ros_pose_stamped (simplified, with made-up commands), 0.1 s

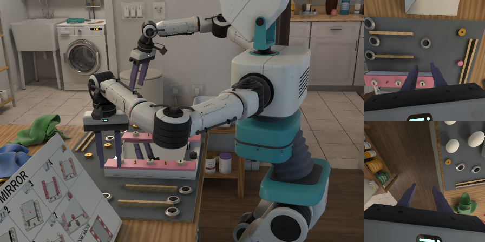R 674 -153 173, 32 -2 -95, 7 100 0, 56. L 425 413 94, 2 -4 -100, 87 49 0, 40. Base. Camera -273 1343 651, 41 -84 -35, -90 -43 -2
right_pose: {position: {x: 0.6735, y: -0.1529, z: 0.1735}, orientation: {x: 0.033, y: 0.986, z: -0.005, w: 0.164}}
right_gripper: {position: 0.0561}
left_pose: {position: {x: 0.4254, y: 0.4130, z: 0.0941}, orientation: {x: 0.504, y: 0.863, z: -0.012, w: 0.019}}
left_gripper: {position: 0.0404}
base: {forward: 0.0000, left: 0.0000, turn_left: 0.000}

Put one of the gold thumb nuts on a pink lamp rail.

right_pose: {position: {x: 0.6736, y: -0.1529, z: 0.1734}, orientation: {x: 0.033, y: 0.986, z: -0.005, w: 0.164}}
left_pose: {position: {x: 0.4384, y: 0.4341, z: 0.0931}, orientation: {x: 0.322, y: 0.947, z: -0.008, w: 0.025}}
